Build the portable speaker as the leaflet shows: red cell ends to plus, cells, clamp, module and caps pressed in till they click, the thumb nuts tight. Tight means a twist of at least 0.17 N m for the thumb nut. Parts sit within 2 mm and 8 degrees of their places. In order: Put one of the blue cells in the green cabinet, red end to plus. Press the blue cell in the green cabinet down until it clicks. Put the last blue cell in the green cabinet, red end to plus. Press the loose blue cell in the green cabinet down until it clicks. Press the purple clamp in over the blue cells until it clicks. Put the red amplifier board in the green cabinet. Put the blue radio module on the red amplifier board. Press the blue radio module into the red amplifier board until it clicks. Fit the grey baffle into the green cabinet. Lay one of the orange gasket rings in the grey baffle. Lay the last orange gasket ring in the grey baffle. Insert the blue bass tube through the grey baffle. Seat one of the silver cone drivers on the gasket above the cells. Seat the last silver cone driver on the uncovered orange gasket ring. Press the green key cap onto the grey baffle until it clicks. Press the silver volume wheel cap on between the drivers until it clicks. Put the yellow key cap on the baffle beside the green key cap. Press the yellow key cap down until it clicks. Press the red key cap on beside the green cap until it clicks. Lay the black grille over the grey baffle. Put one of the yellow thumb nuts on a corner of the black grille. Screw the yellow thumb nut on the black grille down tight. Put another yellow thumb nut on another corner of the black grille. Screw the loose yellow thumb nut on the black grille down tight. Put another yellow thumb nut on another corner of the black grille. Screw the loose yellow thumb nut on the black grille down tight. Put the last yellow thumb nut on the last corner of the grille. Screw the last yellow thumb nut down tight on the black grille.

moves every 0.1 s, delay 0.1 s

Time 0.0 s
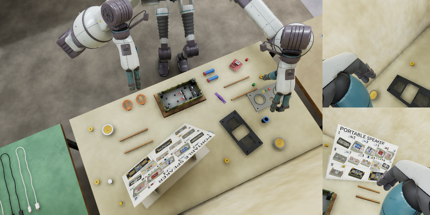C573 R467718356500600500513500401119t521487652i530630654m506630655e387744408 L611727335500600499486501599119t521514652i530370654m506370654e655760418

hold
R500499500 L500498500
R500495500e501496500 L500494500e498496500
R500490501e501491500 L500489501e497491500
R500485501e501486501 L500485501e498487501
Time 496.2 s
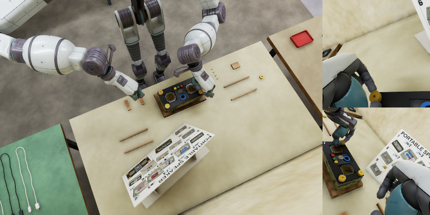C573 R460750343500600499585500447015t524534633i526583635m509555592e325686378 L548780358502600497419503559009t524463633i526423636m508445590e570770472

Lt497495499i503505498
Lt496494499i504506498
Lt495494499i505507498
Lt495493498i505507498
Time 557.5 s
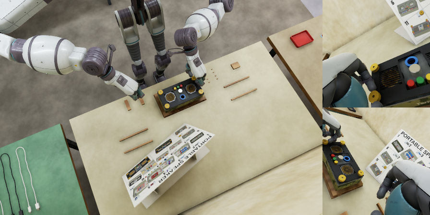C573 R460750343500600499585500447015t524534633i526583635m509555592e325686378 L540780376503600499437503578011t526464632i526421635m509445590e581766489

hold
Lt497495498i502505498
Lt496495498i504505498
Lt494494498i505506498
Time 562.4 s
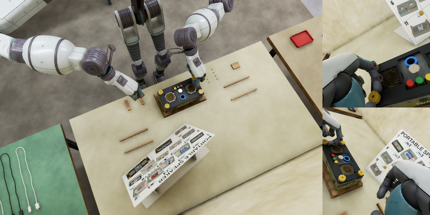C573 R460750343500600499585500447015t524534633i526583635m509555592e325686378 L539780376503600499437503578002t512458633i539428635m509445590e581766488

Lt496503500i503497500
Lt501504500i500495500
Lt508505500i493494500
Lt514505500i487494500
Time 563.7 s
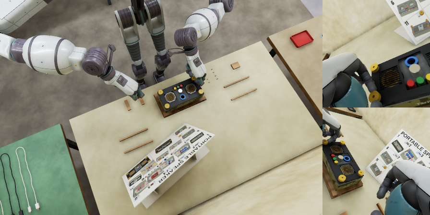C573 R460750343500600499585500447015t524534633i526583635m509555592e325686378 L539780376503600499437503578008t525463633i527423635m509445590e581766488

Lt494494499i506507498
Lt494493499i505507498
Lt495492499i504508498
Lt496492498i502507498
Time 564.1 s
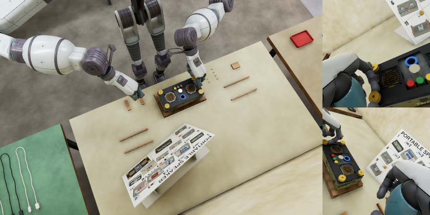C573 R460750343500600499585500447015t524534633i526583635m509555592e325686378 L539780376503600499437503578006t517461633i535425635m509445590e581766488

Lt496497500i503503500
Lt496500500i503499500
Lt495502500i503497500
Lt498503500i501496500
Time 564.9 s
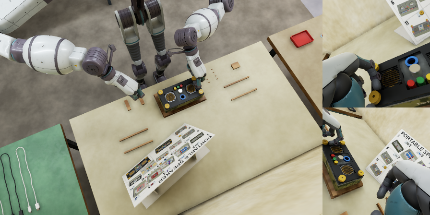C573 R460750343500600499585500447015t524534633i526583635m509555592e325686378 L540780376503600499437503578011t515463633i536420635m509445590e581766488

Lt506499499i495503499
Lt502496499i499507499
Lt500494499i500508499
Lt499495499i501506499
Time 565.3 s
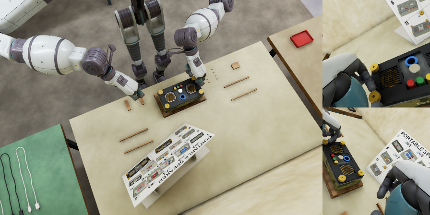C573 R460750343500600499585500447015t524534633i526583635m509555592e325686378 L540780376503600499437503578011t526464632i526421635m509445590e581766489

Lt498496499
Lt497495499i503505498
Lt495495499i505506498
Lt494494499i506506498
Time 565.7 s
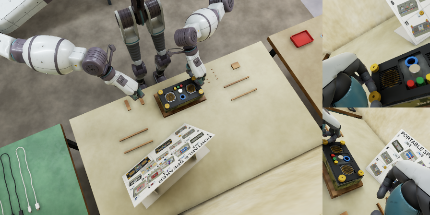C573 R460750343500600499585500447015t524534633i526583635m509555592e325686378 L539780376503600499437503578008t524462633i528423636m509445590e581766488

Lt494493499i505507498
Lt494492499i504507498
Li503508498
Lt498493498
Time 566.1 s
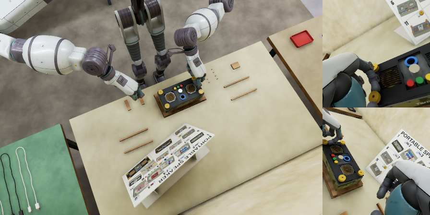C573 R460750343500600499585500447015t524534633i526583635m509555592e325686378 L539780376503600499437503578005t516460633i536425635m509445590e581766488

Lt497499500i503501500
Lt495502500i503497500
Lt496503500i503496500
L501501500t502504500i499495500
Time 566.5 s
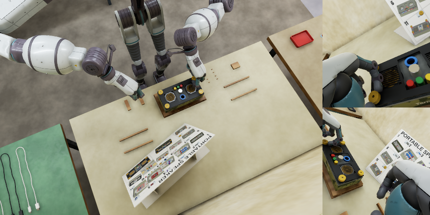C573 R460750343500600499585500447015t524534633i526583635m509555592e325686378 L539780376503600499437503578004t509459633i541426635m509445590e581766488

Lt510505500i492494500
Lt515505500i487494500
Lt513503500i487496500
Lt508500499i493501499
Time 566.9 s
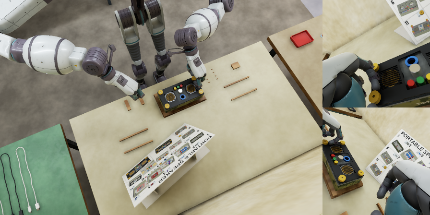C573 R460750343500600499585500447015t524534633i526583635m509555592e325686378 L540780376503600499437503578012t519464633i533419636m509445590e581766489

Lt503497499i498505499
Lt501494499i500508499
Lt499494499i501507499
hold
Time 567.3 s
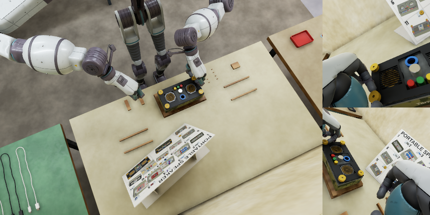C573 R460750343500600499585500447015t524534633i526583635m509555592e325686378 L540780376503600499437503578009t526463632i526422635m509445590e581766489

Lt497495499i502505498
Lt496495498i504505498
Lt494494498i505506498
Lt494494498i505507498
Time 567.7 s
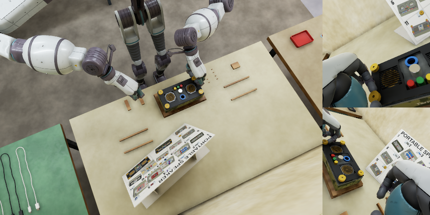C573 R460750343500600499585500447015t524534633i526583635m509555592e325686378 L540780376503600499437503578008t523462633i528422635m509445590e581766489

Lt495493499i505508498
Lt496492499i504508498
Lt497492499
Lt496498500i502502500
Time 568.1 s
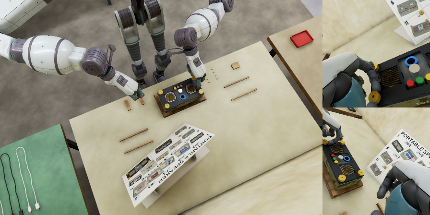C573 R460750343500600499585500447015t524534633i526583635m509555592e325686378 L539780376503600499437503578003t514459633i538427635m509445590e581766488

Lt496501500i503499500
Lt495503500i503497500
Lt499504500i501496500
Lt507505500i495494500
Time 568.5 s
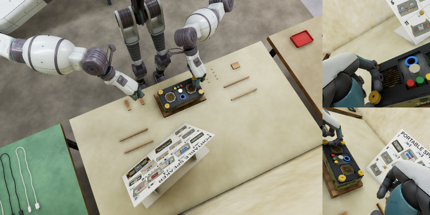C573 R460750343500600499585500447015t524534633i526583635m509555592e325686378 L540780376503600499437503578004t509459633i541426635m509445590e581766489

Lt514505500i489493500
Lt515504500i486495500
Lt510501499i490499499
Lt505498499i496504499
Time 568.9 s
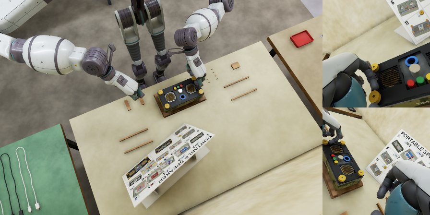C573 R460750343500600499585500447015t524534633i526583635m509555592e325686378 L540780376503600499437503578014t524466633i528418635m509445590e581766489

Lt502495499i500507499
Lt500494499i501508499
Lt499495499
Lt498495499i502505498
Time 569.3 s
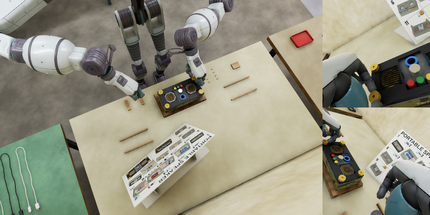C573 R460750343500600499585500447015t524534633i526583635m509555592e325686378 L540780376503600499437503578009t526463632i526423635m509445590e581766489

Lt496495499i503505498
Lt495494498i505506498
Lt494494498i505507498
Lt494493498i505507498
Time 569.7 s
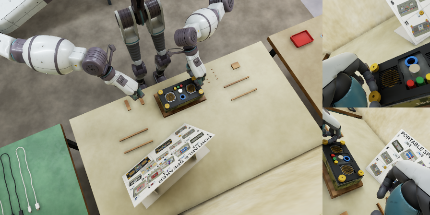C573 R460750343500600499585500447015t524534633i526583635m509555592e325686378 L539780376503600499437503578008t520462633i532423635m509445590e581766488

Lt494492499i504508498
Lt496492499i503508498
hold
Lt497500500i503500500
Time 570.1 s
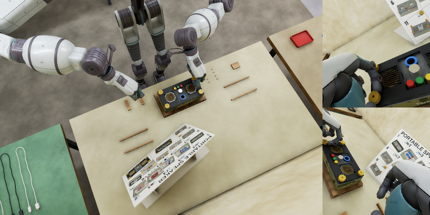C573 R460750343500600499585500447015t524534633i526583635m509555592e325686378 L539780376503600499437503578001t512458633i539428635m509445590e581766488

Lt495502500i503497500
Lt497504500i503496500
Lt503504500i497494500
Lt511505500i491493500
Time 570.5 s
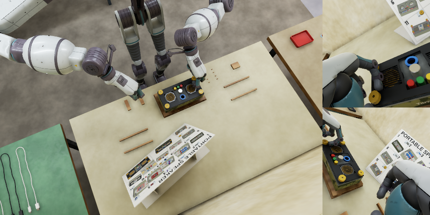C573 R460750343500600499585500447015t524534633i526583635m509555592e325686378 L540780376503600499437503578007t510461633i541423635m509445590e581766489

Lt515505500i486494500
Lt513503500i489498500
Lt507500499i494502499
Lt503496499i499506499
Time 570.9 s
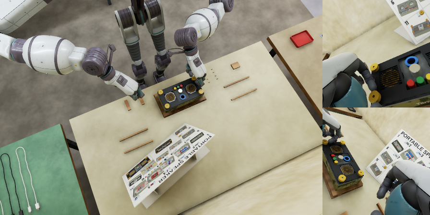C573 R460750343500600499585500447015t524534633i526583635m509555592e325686378 L540780376503600499437503578013t526465633i527419635m509445590e581766489

Lt500494499i500508499
Lt499494499
Lt498495499i501505499
Lt497495498i502505498
Lt496495498i504506498
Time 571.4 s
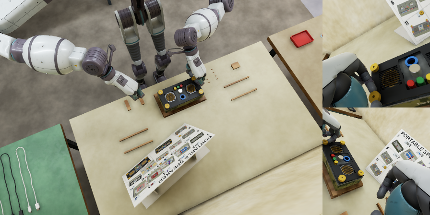C573 R460750343500600499585500447015t524534633i526583635m509555592e325686378 L540780376503600499437503578009t525463633i526423635m509445590e581766489

Lt494494499i505506498
Lt494493499i506507498
Lt494492499i505508498
Lt496492498i504508498
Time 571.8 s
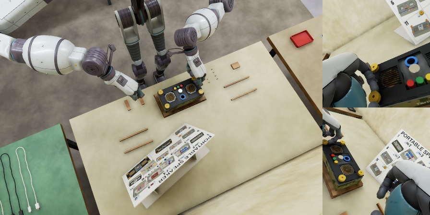C573 R460750343500600499585500447015t524534633i526583635m509555592e325686378 L539780376503600499437503578007t519462633i533424635m509445590e581766488

Lt497492498i502507498
Lt496498500i502502500
Lt495501500i503498500
Lt496503500i503497500
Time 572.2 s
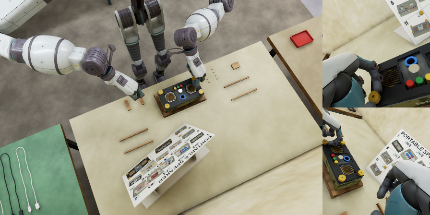C573 R460750343500600499585500447015t524534633i526583635m509555592e325686378 L539780376503600499437503578001t512458633i539428635m509445590e581766488

Lt501504500i500495500
Lt508505500i493493500
Lt514505500i487493500
Lt515504500i487496500
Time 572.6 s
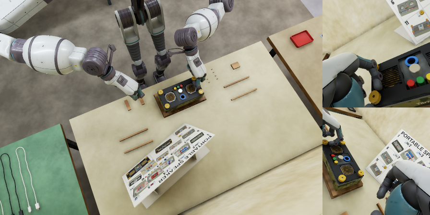C573 R460750343500600499585500447015t524534633i526583635m509555592e325686378 L540780376503600499437503578010t514463633i537421635m509445590e581766489

Lt510501499i492500499
Lt504497499i497505499
Lt501494499i500508499
Lt499494499i501507499
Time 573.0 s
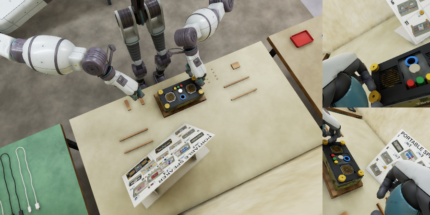C573 R460750343500600499585500447015t524534633i526583635m509555592e325686378 L540780376503600499437503578011t526464632i526421635m509445590e581766489

hold
Lt497496499i502505498
Lt496495499i503505498
Lt495495498i505506498
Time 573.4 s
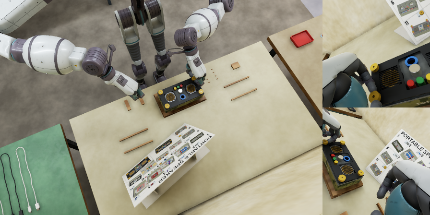C573 R460750343500600499585500447015t524534633i526583635m509555592e325686378 L540780376503600499437503578008t524462633i528423635m509445590e581766489

Lt494494498i506507498
Lt494493498i505508498
Lt495492499i504508498
Lt496492499i502507498
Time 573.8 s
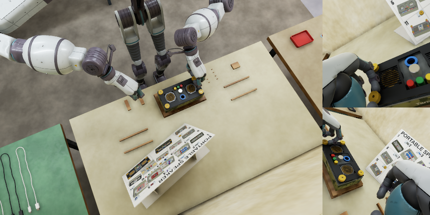C573 R460750343500600499585500447015t524534633i526583635m509555592e325686378 L539780376503600499437503578005t516461632i536425635m509445590e581766489

Lt496497500i503502500
Lt496500500i503499500
Lt495503500i503497500
Lt498504500i501496500
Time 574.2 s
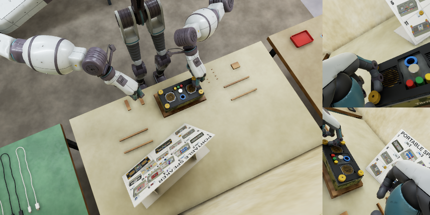C573 R460750343500600499585500447015t524534633i526583635m509555592e325686378 L539780376503600499437503578003t510459633i540427635m509445590e581766488

Lt505505500i496494500
Lt512505500i489494500
Lt515504500i486495500
Lt512502500i490498500
